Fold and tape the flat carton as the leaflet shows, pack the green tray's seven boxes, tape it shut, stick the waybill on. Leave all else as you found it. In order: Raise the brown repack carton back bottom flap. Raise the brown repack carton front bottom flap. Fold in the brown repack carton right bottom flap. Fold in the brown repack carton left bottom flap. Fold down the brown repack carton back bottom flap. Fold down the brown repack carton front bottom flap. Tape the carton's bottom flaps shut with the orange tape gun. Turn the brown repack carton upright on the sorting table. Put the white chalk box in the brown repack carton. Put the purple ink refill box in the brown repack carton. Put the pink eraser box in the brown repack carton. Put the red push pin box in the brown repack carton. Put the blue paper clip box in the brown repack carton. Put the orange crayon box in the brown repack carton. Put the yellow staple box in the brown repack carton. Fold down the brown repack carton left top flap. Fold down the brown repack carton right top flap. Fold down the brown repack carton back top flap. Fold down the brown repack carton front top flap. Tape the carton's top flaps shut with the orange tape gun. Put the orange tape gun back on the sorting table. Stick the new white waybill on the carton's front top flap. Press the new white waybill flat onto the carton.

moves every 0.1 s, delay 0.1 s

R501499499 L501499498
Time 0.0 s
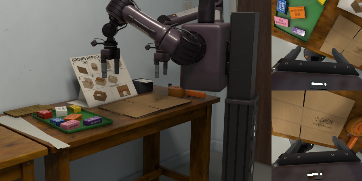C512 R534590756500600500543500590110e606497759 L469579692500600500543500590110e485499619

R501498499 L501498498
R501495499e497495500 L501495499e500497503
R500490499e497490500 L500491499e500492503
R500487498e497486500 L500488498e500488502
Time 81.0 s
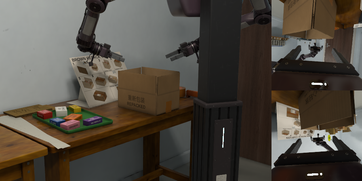C512 R544566760408538490511500401110e659505720 L482566753592537510489500599110e457490679

B500541451
B500535458
B500528466
B500522474
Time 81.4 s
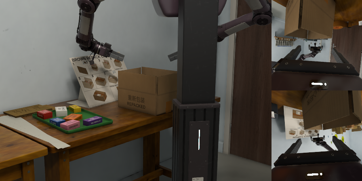C512 R545566759407538503497500400110e653505701 L483566761593537497503500600110e447489692

B499515483
B500507491
hold
hold
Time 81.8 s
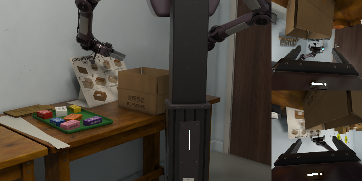C512 R546566758408538508492500400110e650505695 L483566764593537493508500600110e443489697

hold
hold
R499499498
hold
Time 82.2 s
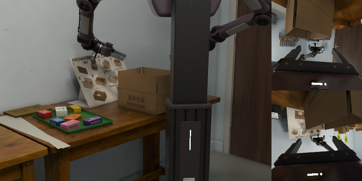C512 R546566759408538507492500400110e650505695 L484566764593537493508500600110e443489697

hold
hold
R501499499500500501460 L501499498500500500467
R500497498497503503460 L498498496499497499500
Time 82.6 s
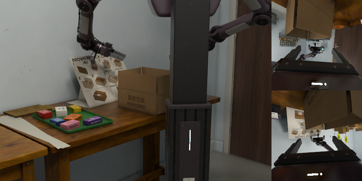C512 R546566758408538507492500400110e650505695 L484566764593537493508500600110e443489697

R498496497492506505460 L494498495499494497500
R496493496486510510460 L488498492498490495500
R495491495481515514460 L483498488496485493500
R496491495477518515460 L478500486495482493500
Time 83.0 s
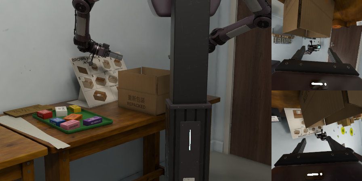C512 R545564758405528513481482403070e650508691 L480566762595532503496503600077e439490693

R497491497475519515460 L476502485494482494500
R498492498475519515460 L475504484493481496500
R500494499475520514460 L474507484492481499500
R502495500474520513468 L474509484491482501500
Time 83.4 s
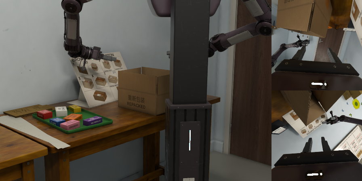C512 R543560757407515533464443426024e650516678 L468567755592526528468514594077e429490678

R504495500474520513500 L474511483491482502500
R506496500474520513500 L474514482490482503500
R507497499474520513500 L474515481489483504500
R510497499474520512500 L474516481488484505500
